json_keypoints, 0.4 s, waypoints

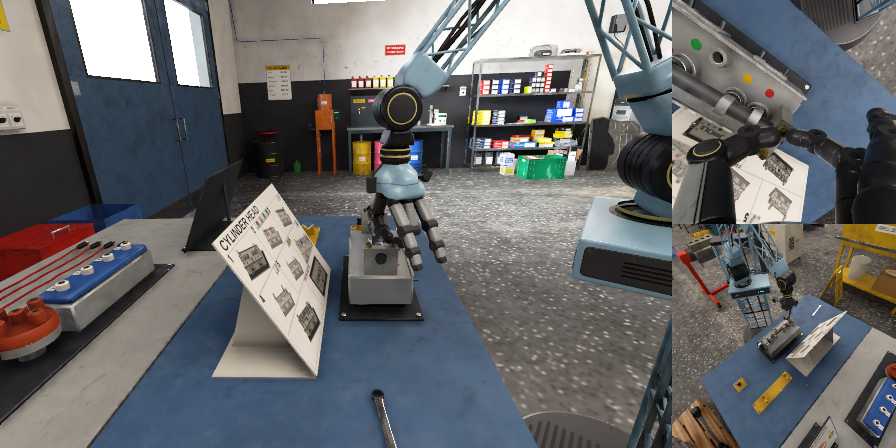R 495 330 174, 0 0 -100, -92 38 0, 6, tips 0 -16 158, 30 111 167, 0 13 160, -30 111 167. Base. Camera 149 944 465, 60 -73 -33, -78 -62 -3
{"arm": {"points": [494.2, 329.8, 294.0, 506.7, 325.4, 174.0, 482.8, 335.3, 173.9], "thumb": [0.0, -16.4, 157.9], "index": [30.3, 111.4, 167.3], "middle": [0.0, 12.8, 159.8], "ring": [-30.3, 111.3, 167.4]}, "base": [0.0, 0.0, 0.000]}

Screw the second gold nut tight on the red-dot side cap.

{"arm": {"points": [494.4, 329.3, 293.3, 498.7, 320.7, 173.3, 490.6, 339.0, 173.4], "thumb": [0.0, -14.4, 157.7], "index": [30.3, 105.4, 170.6], "middle": [0.0, 9.8, 158.4], "ring": [-30.3, 105.4, 170.6]}}
